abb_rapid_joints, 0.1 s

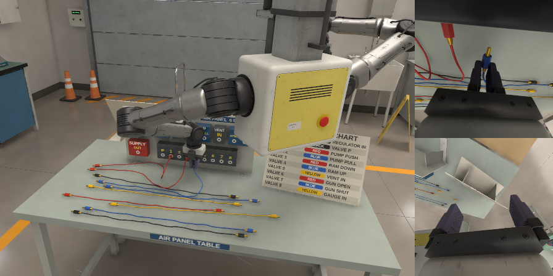R joints 8 114 8 127 119 -88 37, 326 -402 526, 0 0 -100, 0 -100 0, 94. L joints 62 39 -101 108 57 -67 37, 415 153 86, 5 -5 -100, -65 -76 1, 13. Torso joints 523. Base. Camera -764 652 828, 82 -39 -43, -42 -91 3
T_ROB_R: MoveAbsJ [8.2,114.3,8.3,126.9,119.2,-88.4,36.6], vmax, fine, tool0;
T_ROB_R: g_MoveTo 94.0;
T_ROB_L: MoveAbsJ [62.1,39.3,-101.5,108.2,56.7,-67.4,36.5], vmax, fine, tool0;
T_ROB_L: g_MoveTo 13.1;
Set_torso [523.4];
Set_base [0.0,0.0,0.0];

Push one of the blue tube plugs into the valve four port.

T_ROB_L: MoveAbsJ [61.7,37.9,-100.0,104.4,57.2,-67.2,38.6], vmax, fine, tool0;
T_ROB_L: g_MoveTo 0.0;
Set_base [0.0,-0.1,0.0];
